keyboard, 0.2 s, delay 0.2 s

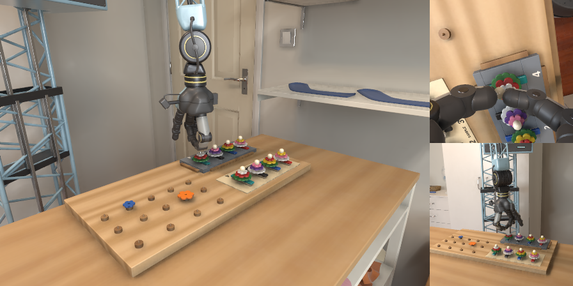R -56 281 791, -2 100 4, -43 -4 90, 5, tips 0 -17 158, 30 106 170, 0 12 160, -30 107 170. Camera 373, 0 32 95, 100 1 0

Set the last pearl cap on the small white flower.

> d1 f2 w2 q1 x5 thumb 0 -1 0 index 0 3 -1 middle 0 2 1 ring 0 1 -1
